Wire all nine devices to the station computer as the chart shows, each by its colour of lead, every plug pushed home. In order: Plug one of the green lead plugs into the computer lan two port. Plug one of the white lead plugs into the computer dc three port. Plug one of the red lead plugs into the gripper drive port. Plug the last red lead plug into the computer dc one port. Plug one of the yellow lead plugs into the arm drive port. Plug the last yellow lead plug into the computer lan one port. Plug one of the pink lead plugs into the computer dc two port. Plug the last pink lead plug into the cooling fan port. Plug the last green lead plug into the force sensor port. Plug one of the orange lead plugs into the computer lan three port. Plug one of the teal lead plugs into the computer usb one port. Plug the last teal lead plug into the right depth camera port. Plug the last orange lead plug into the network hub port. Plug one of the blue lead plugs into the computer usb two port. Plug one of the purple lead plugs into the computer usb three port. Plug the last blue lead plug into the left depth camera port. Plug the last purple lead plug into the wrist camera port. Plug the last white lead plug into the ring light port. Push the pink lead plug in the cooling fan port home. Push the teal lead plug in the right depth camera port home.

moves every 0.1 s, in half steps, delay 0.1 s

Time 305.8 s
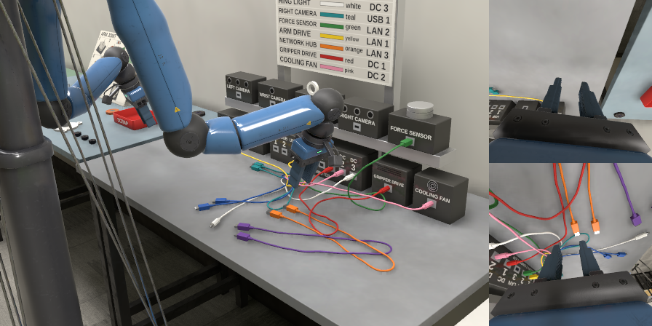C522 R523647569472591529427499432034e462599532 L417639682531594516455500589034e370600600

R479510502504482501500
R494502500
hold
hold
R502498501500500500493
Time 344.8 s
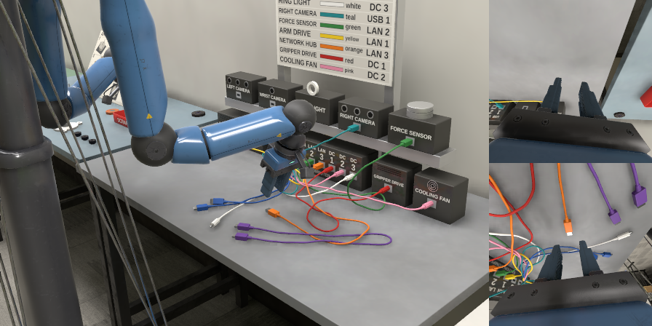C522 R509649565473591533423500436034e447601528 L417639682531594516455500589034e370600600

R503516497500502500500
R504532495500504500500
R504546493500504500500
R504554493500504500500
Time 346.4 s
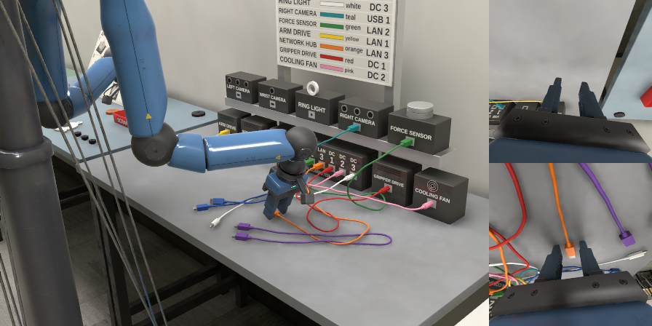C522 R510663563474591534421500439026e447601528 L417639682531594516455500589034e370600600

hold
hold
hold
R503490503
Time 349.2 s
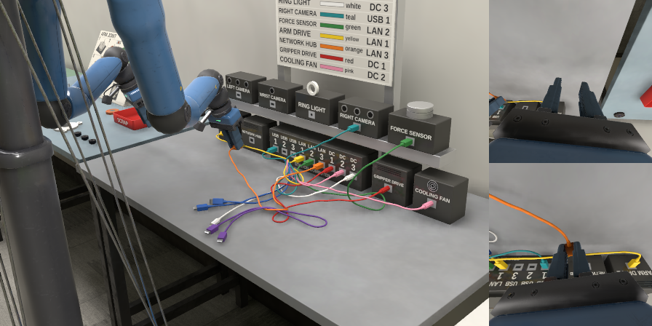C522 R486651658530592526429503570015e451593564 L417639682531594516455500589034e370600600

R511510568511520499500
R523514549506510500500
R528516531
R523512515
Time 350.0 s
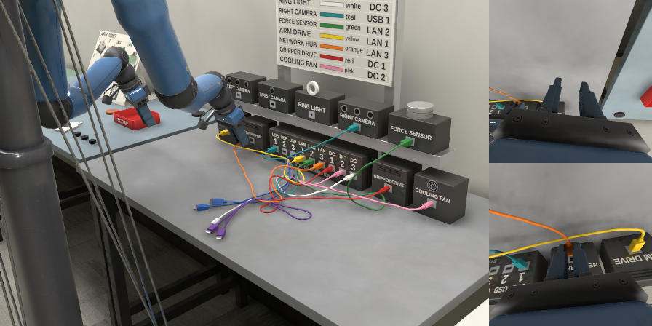C522 R491655670533590528436500577015e454585578 L417639682531594516455500589034e370600600

hold
R503500503
R508500507498502501500
R512500510
R511498512500500500500
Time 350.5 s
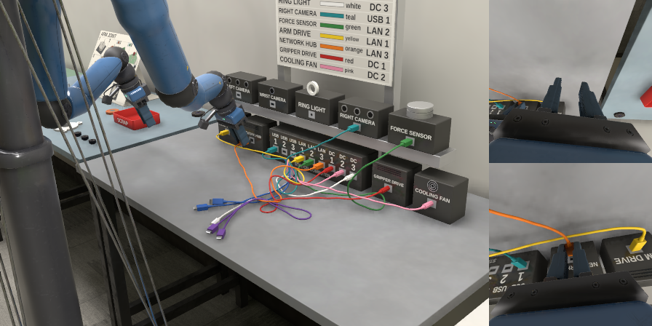C522 R492655671533591526436500577015e456583581 L417639682531594516455500589034e370600600

R514498510
R517500513
R518500516
R520500516
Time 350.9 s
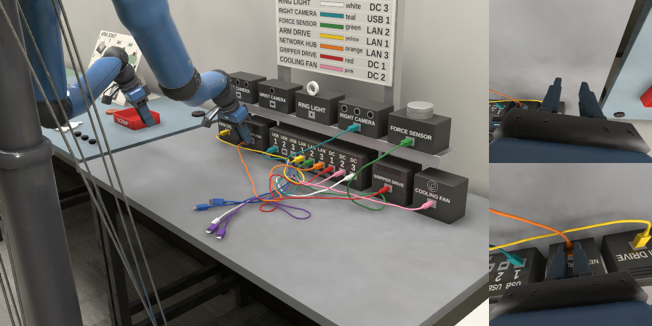C522 R494655673532591526436501577015e457580584 L417639682531594516455500589034e370600600

hold
hold
R503500505
R496500499
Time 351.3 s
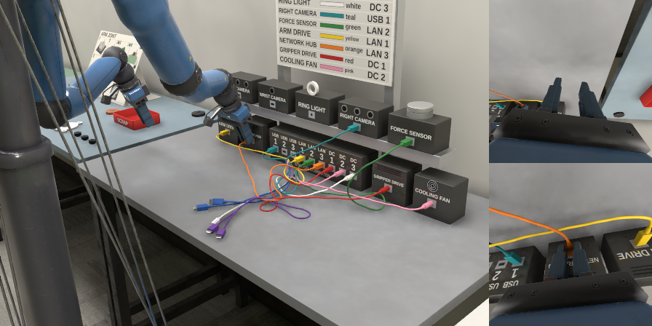C522 R495655674532591526436501577015e457580584 L416639682531594516455500589034e370600600

R495500496
hold
hold
R497498497500500500519
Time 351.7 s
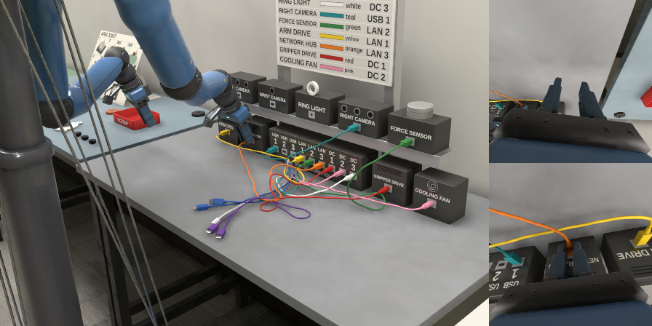C522 R495655674533591527436500577015e457581583 L417639682531594516455500589034e370600600

hold
hold
hold
hold
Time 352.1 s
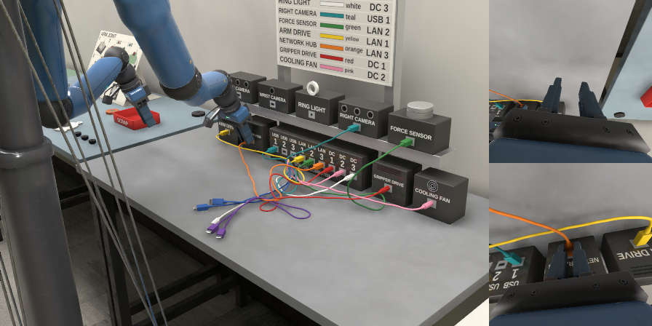C522 R495655674533591527436500577022e457581583 L417639682531594516455500589034e370600600

hold
R498498499
R492486493
R480470484502500501500
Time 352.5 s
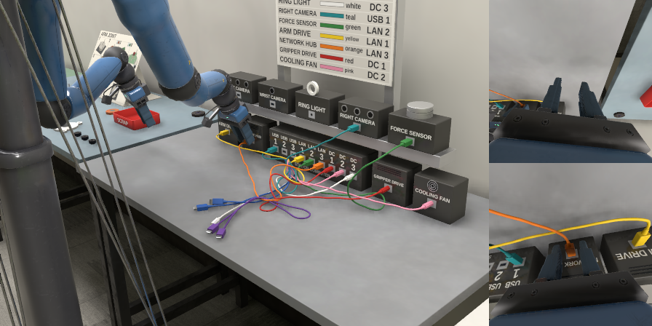C522 R494654673533591527436500577034e456582581 L417639682531594516455500589034e370600600

R463456470
R448444457
R436442448
R430448441500502500500
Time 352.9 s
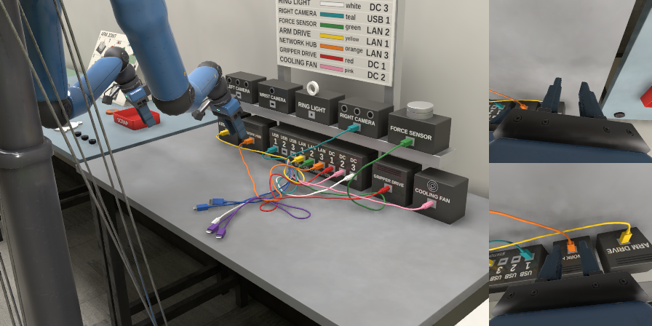C522 R485644666533590528436499577034e450591569 L417639682531594516455500589034e370600600

R427452438
R425456436
R427460438498500499500
R432464442
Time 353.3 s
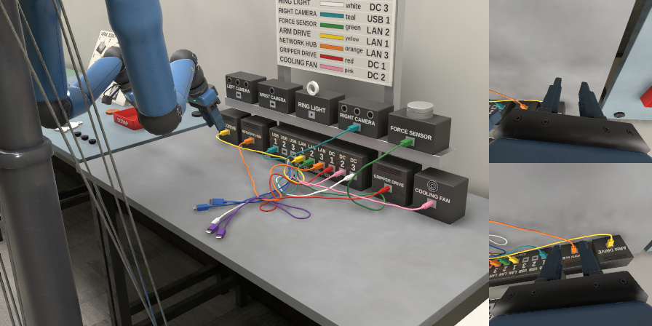C522 R468633652533590528437499577034e444596556 L417639682531594516455500589034e370600600

R447472455498500501500
R465482471
R483492487
R495498496498500499500
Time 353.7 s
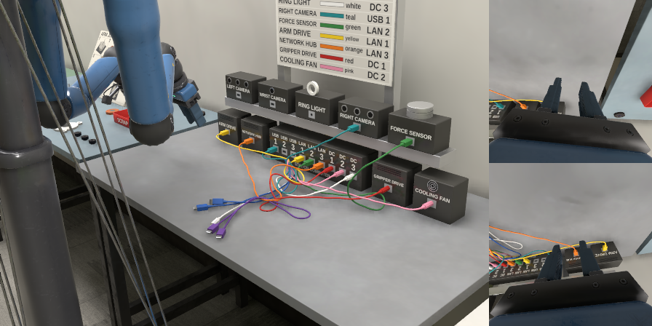C522 R458627643533591527436500577034e442598551 L417639682531594516455500589034e370600600

hold
hold
hold
R498490499e500490500 L498488499e500490500
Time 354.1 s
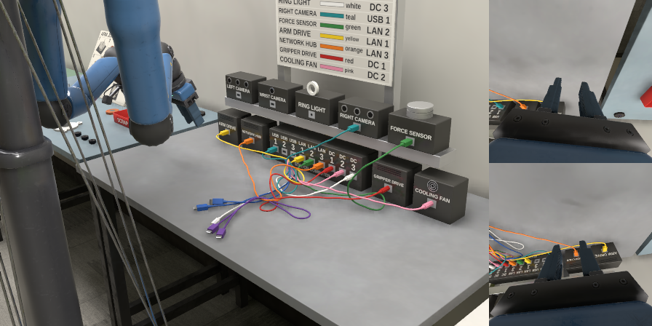C522 R458627643533591527436500577034e442598551 L417639682531594516455500589034e370600600

R500474500e500474500 L500472500e500474500
R500458500e500462500 L500460500e500462500
R500452500e499458502 L500452500e500460500
R500452500e499458502 L500452500e501460502
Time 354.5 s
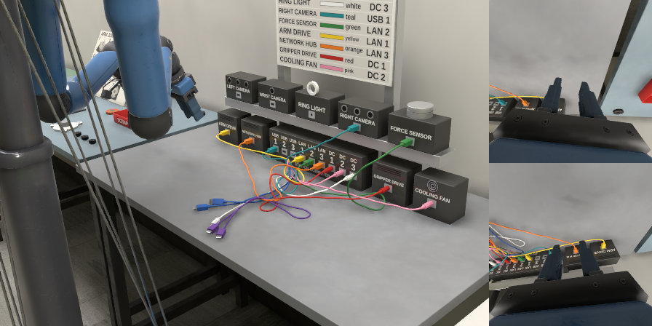C522 R458620643533591527436500577034e442590551 L417632682531594516455500589034e370593600

R501458498e500460500 L500458500e500460500
R500472500e501462496 L501472498e499460498
R500490500
L500498500
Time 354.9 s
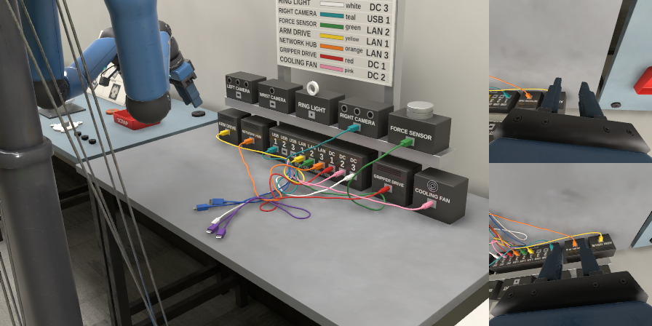C522 R458613643533591527436500577034e442583551 L417624682531594516455500589034e370585600

hold
hold
hold
R505510483492484500500
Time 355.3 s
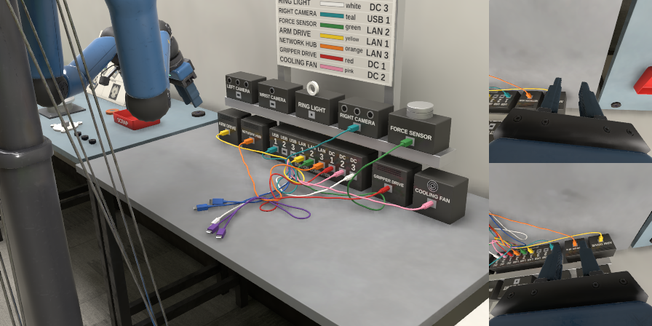C522 R458613643533591527436500577034e442583551 L417624682531594516455500589034e370586600

R513522464484468499500
R518534447477456499500
R521542435473446500500
R521544431472440502500
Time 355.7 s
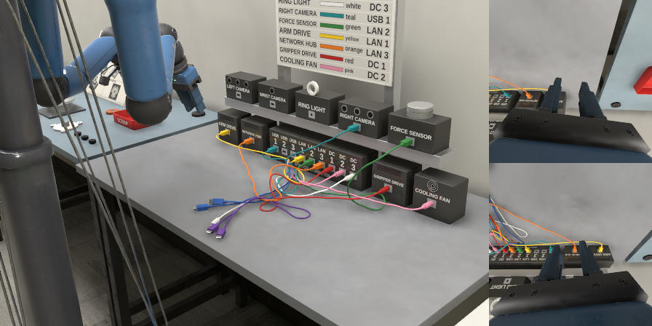C522 R461619634526594522418510556034e444585543 L417624682531594516455500589034e370586600

R519542429472438504500
R519540430475440507500
R516540432476440510500
R514540433480440511500
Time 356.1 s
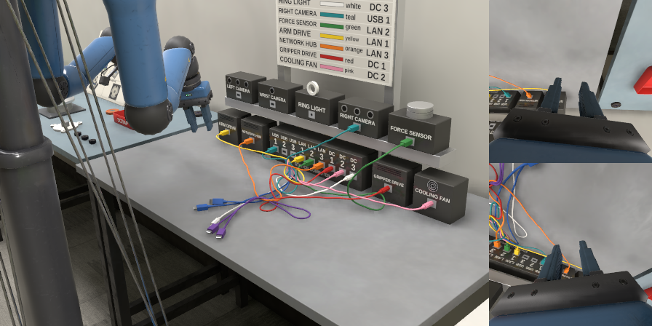C522 R465628618514598512401513511034e444586533 L417624682531594516455500589034e370586600

R514538433483440514500
R513534435487442515500
R510532438491444516500
R508530444496444520500
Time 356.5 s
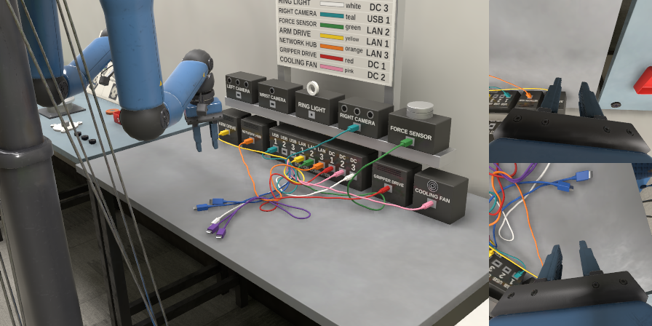C522 R468637603499600504406500465034e442586526 L417624682531594516455500589034e370586600

R507528448500446521500
R507526450504446520500
R507522456509448519500
R506522460511450520500
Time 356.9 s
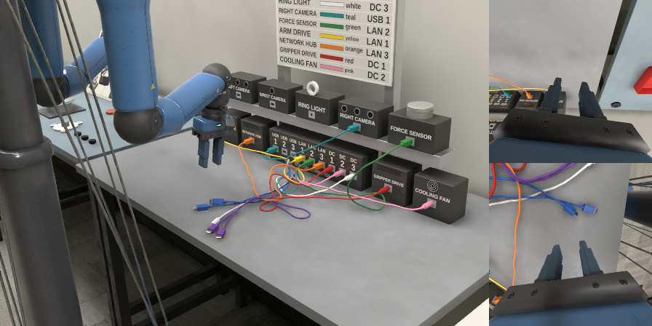C522 R470643592482598502430488429034e440586522 L417624682531594516455500589034e370586600

R507520464515450521500
R509518469521452519500 L500500500
R511516476526456518500
R509512484523464513500
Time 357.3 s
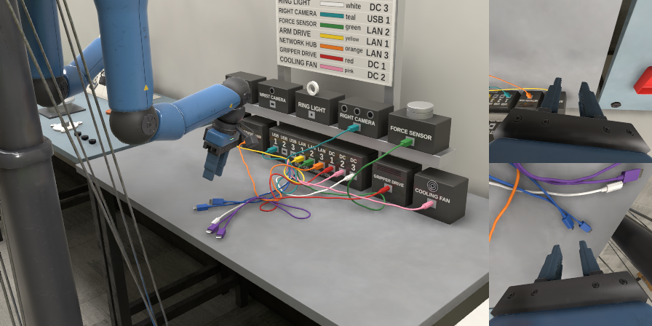C522 R471647584465594505463491408034e439586523 L417624682531594516455500589034e370586600

R507506490516474509500
R504502495509486505500
hold
hold
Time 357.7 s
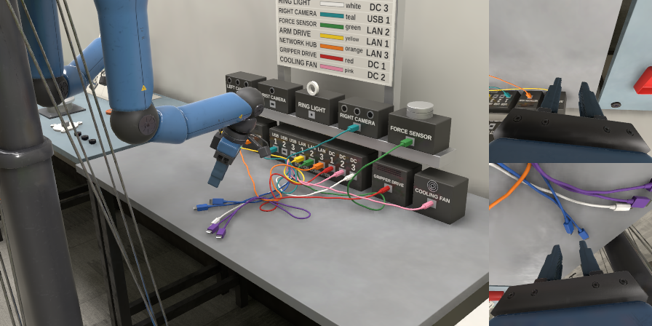C522 R473649583458590509478500402034e439586523 L417624682531594516455500589034e370586600

hold
hold
R500500500500500500478
hold
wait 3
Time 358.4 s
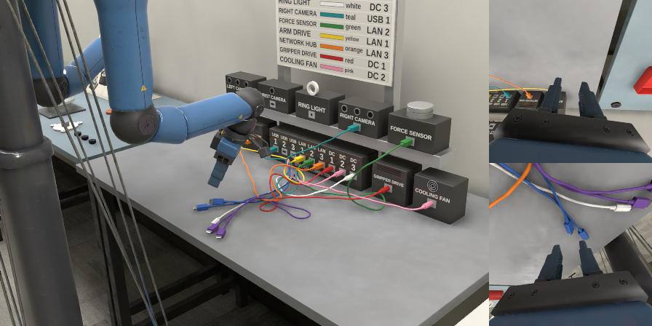C522 R473649583458590509478500402020e439586523 L417624682531594516455500589034e370586600

hold
R505508497499502489500
R513522491497504474500
R520534487498502458500
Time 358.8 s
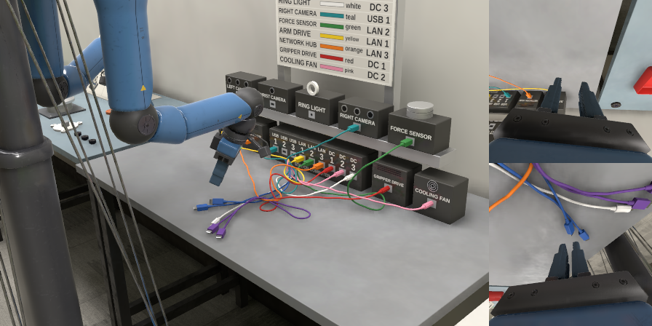C522 R474650582464593509477501403012e437586521 L417624682531594516455500589034e370586600

R529536486501500442500
R534532491504494439500
R529526500508488446500
R519526506508488461500
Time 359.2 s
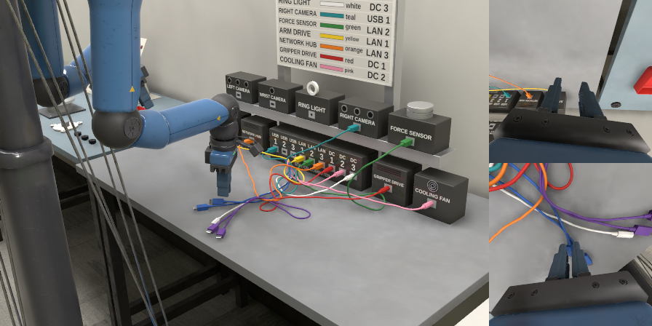C522 R480658580504599510482510402012e431584510 L417624682531594516455500589034e370586600

R507530504
R502526501501498496500
hold
hold
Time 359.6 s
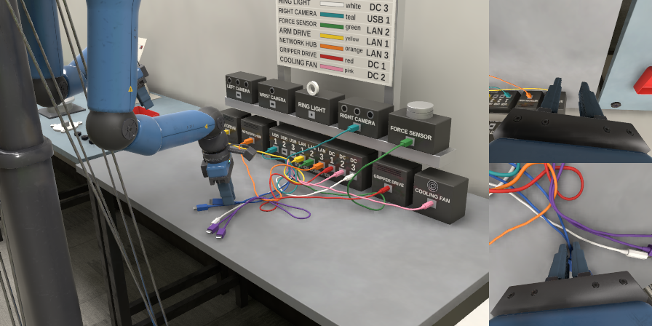C522 R482663581516598513488515402012e431584509 L417624682531594516455500589034e370586600

hold
hold
hold
hold
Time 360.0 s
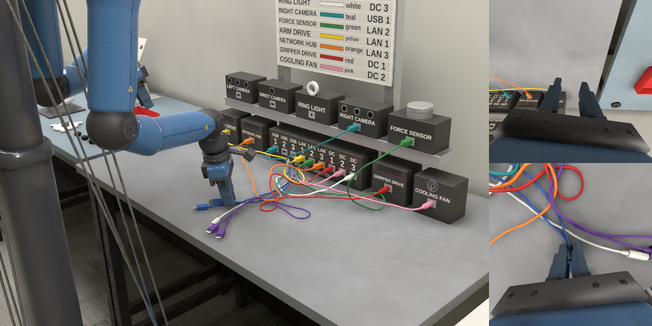C522 R482663581516598513488515402012e431584509 L417624682531594516455500589034e370586600

R500500500500500500488
hold
hold
hold
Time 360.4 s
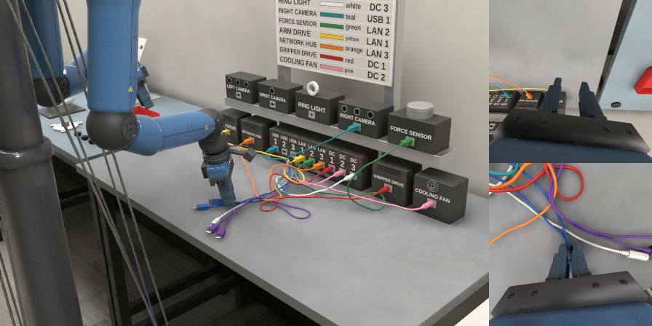C522 R482663581516598513488515402011e431584508 L417624682531594516455500589034e370586600

hold
hold
R496492505498502499500
R488480511496502501500
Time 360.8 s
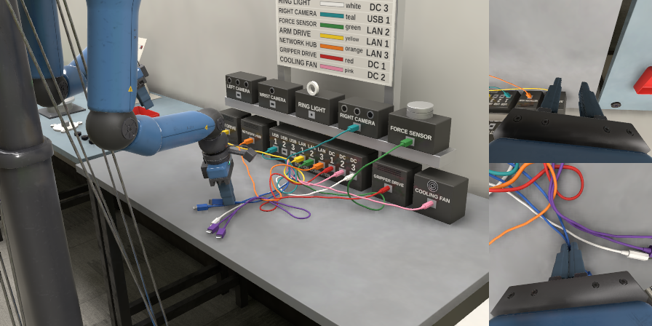C522 R482663581516598513488515402005e431584508 L417624682531594516455500589034e370586600

R475478522489504503500
R459490534480506504500
R449498543475508507500
R446500547475508507500
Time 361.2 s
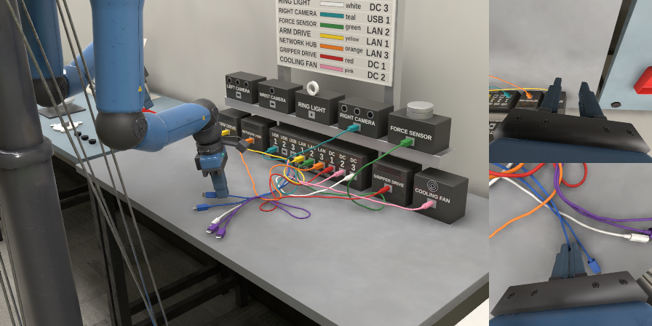C522 R475660586514599501484503401005e439586515 L417624682531594516455500589034e370586600

R446498547475510507500
R446498547474510509500
R446498547474508509500
R444498546477508508500
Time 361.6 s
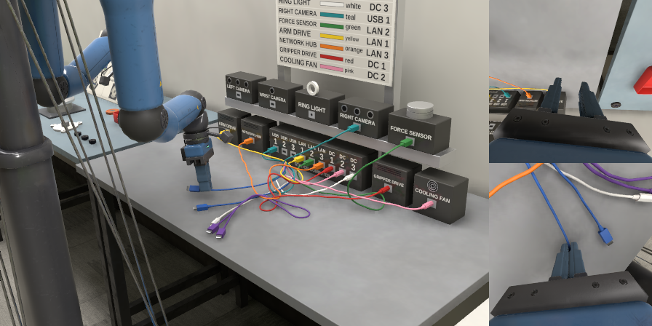C522 R463660597509598481477483404005e444586534 L417624682531594516455500589034e370586600

R444498546477510508500
R445498544475510507500
R444496546475510507500
R444496548477508508500
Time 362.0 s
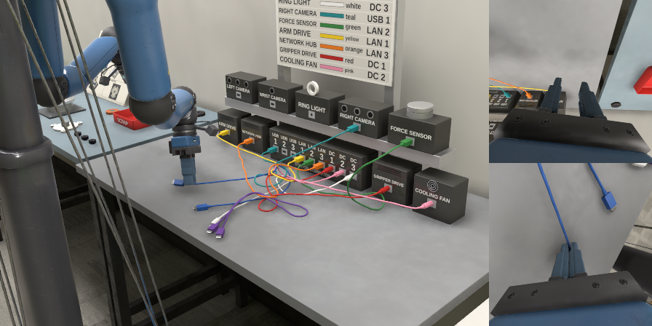C522 R451660607503592462472464411005e445582556 L417624682531594516455500589034e370586600

R453502540481508507500
R465514527488506507500
R479516515494504505500
hold
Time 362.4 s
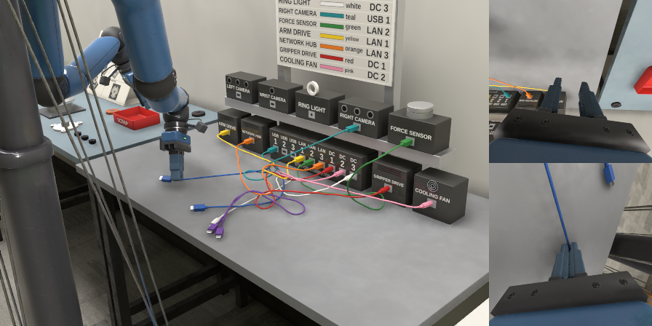C522 R443661614498586449469451418005e443574573 L417624682531594516455500589034e370586600

hold
hold
R496502501
hold
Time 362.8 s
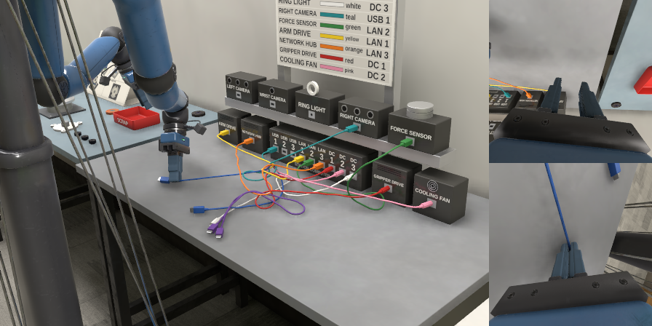C522 R443662614497586449469451418005e443574573 L417624682531594516455500589034e370586600

R495502503501500502514
R498502501501500502513
R498500501
hold
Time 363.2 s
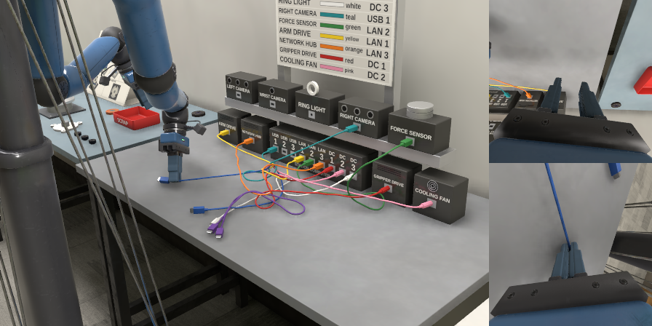C522 R442662615497586449469451419005e443574574 L417624682531594516455500589034e370586600

hold
hold
R501494502
R503480511
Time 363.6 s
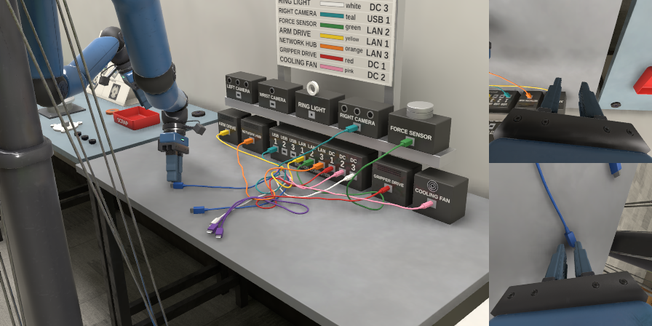C522 R442661615497586450470451418018e443574573 L417624682531594516455500589034e370586600

R499472518509500505500
R489476522522502511500
R481488515532504518500
R477496506541506523500
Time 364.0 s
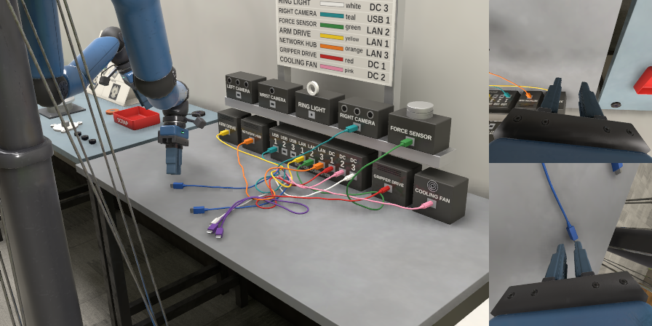C522 R440656619491591460471459413018e444579565 L417624682531594516455500589034e370586600

R477496499543508525500
R480490498541508525500
R482482497539508522500
R485474495537510522500
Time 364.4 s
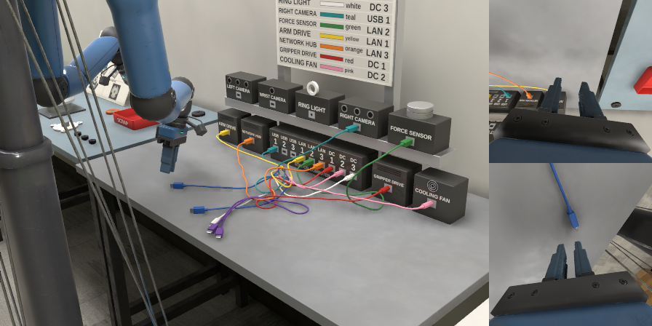C522 R436654619472596491472483406018e445585544 L417624682531594516455500589034e370586600

R489472497532510520500
R493476496523508513500
R497486497514506508500
R499494498
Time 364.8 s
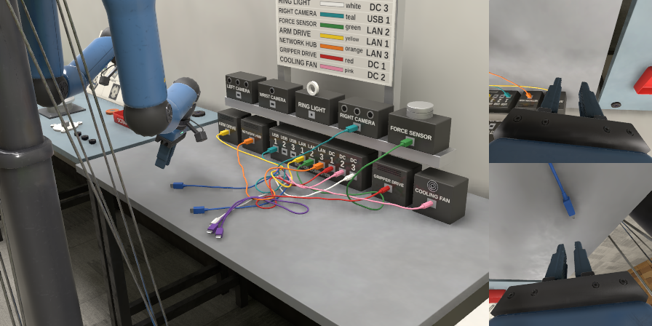C522 R433649618461591513466499406018e444586532 L417624682531594516455500589034e370586600

hold
hold
R519502506499504498500
R544502513498510493500
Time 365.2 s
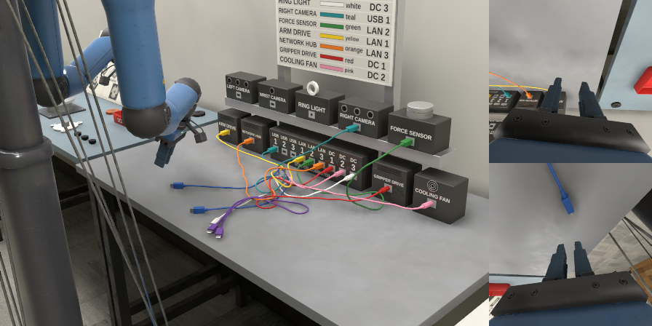C522 R434649618460591515465500406018e444586532 L417624682531594516455500589034e370586600

R570502517495516488500
R592502521494522486500
R606502521492524485500
R613500519491524483500
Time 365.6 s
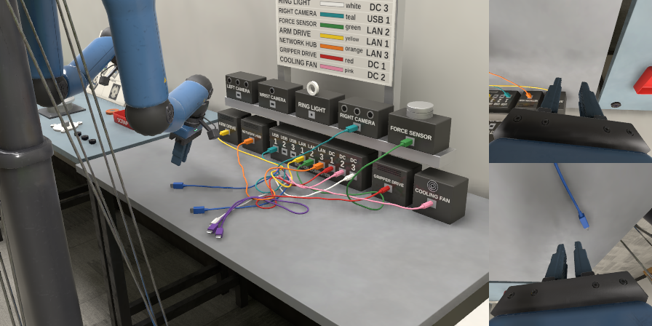C522 R451649622471594516453500412018e446586538 L417624682531594516455500589034e370586600

R615500514491524483500
R616498510489524482500
R615496505487524481500
R615494501486524483500
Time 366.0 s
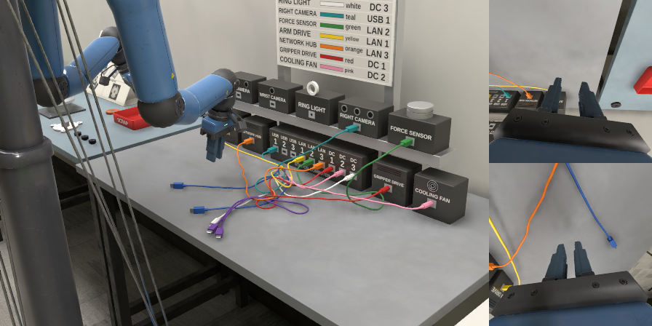C522 R477649625485598512437500422018e453584547 L417624682531594516455500589034e370586600

R609494497484524483500
R598492494486520485500
R575492493488514490500
R550494494492510493500
